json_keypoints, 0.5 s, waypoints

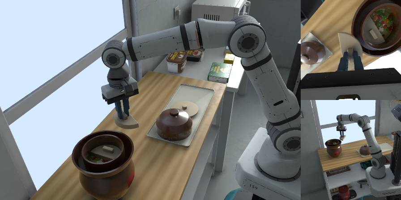R 370 -470 258, -1 0 -100, 93 -37 -1, 13. Base. Camera 897 75 819, -65 -52 -56, -60 80 -5
{"arm": {"points": [370.8, -470.6, 377.9, 354.7, -463.8, 258.0, 385.8, -476.2, 257.8]}, "base": [0.0, 0.0, 0.000]}

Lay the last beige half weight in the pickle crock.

{"arm": {"points": [516.0, -458.9, 367.8, 505.7, -461.0, 247.8, 525.7, -456.6, 247.7]}}
